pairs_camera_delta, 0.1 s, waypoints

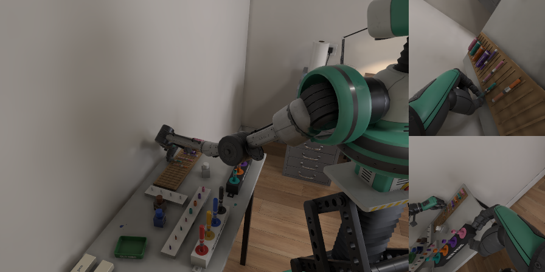R 282 2 1369, -71 59 -38, -51 -7 86, 26, tips 15 27 124, 24 67 125, 6 68 125, -10 40 67, -21 39 60. L -151 95 1380, -28 74 61, -38 50 -78, 0, tips 15 -38 124, 16 -55 125, 7 -44 67, -10 -40 60, -21 -40 54. Base. Camera 840, 0 -84 -54

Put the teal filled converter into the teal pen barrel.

R: position x=+0 y=+0 z=+0 rotation rx=+0.6 ry=+0.1 rz=+0.0 grip=+1 thumb thumb_x=+0 thumb_y=+0 thumb_z=+0 index index_x=+0 index_y=+0 index_z=+0 ring ring_x=+0 ring_y=+0 ring_z=+0 little little_x=+0 little_y=-1 little_z=-1 | L: position x=+0 y=-1 z=-1 rotation rx=-0.5 ry=+0.4 rz=+0.3 thumb thumb_x=+2 thumb_y=-11 thumb_z=-4 index index_x=+2 index_y=+13 index_z=-5 middle middle_x=+0 middle_y=+0 middle_z=-3 ring ring_x=+0 ring_y=-1 ring_z=-2 little little_x=+0 little_y=+0 little_z=-2 | base forward=+0 left=+0 turn_left=+0.0
